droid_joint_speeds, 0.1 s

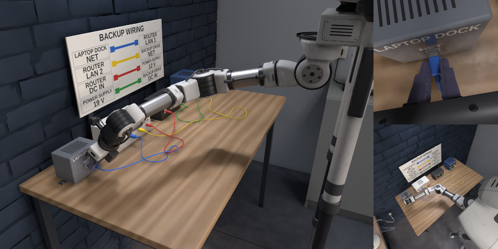R joints -2 77 -91 73 -138 77 82, 841 390 51, 59 1 -80, 1 -100 -1, 14. Torso joints 667. Base. Camera 175 995 597, 42 -80 -43, -89 -46 -1

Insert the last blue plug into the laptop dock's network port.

[-0.05, 0.01, 0.02, -0.18, 0.03, -0.09, -0.10, 0.93, 0.000, 0.000, 0.000, 0.00]
